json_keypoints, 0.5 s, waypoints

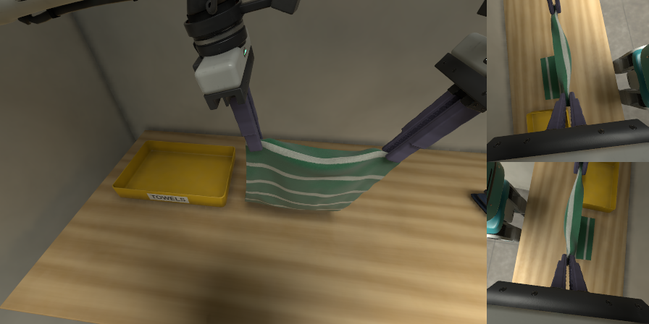R 428 -234 1148, 9 27 -96, 100 -2 9, 7. L 432 13 1149, 8 -28 -96, -100 2 -9, 10. Base. Head 6 45. Camera 151 8 1371, 71 7 -70, 10 -100 0
{"right": {"points": [416.5, -266.6, 1262.7, 414.1, -233.8, 1146.5, 441.1, -234.4, 1148.9]}, "left": {"points": [422.3, 46.9, 1263.8, 416.9, 13.7, 1147.5, 447.1, 13.1, 1150.3]}, "base": [0.0, 0.0, 0.000], "head": [0.098, 0.781]}

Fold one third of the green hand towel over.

{"right": {"points": [415.8, -266.8, 1262.7, 413.7, -233.7, 1146.5, 441.8, -234.3, 1149.2]}, "left": {"points": [421.7, 46.9, 1263.9, 419.8, 13.6, 1147.9, 444.7, 13.1, 1150.3]}}
